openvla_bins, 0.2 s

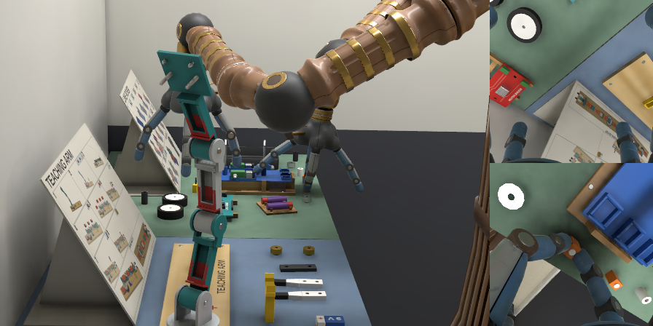R 167 55 2176, -16 95 28, 5 -27 96, 8, tips 0 -14 178, 138 0 163, 0 14 178, -138 0 163. L -128 -13 1844, -7 97 25, 100 7 4, 195, tips 0 110 179, 110 0 179, 0 -110 179, -110 0 179. Base. Camera 652, 2 -96 -27

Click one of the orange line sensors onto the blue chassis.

128 128 128 128 128 128 0 128 128 128 124 128 130 128 128 128 132 128 130 128 128 128 128 128 128 255 128 128 128 128 128 128 128 128 128 128 128 128 128 128 128
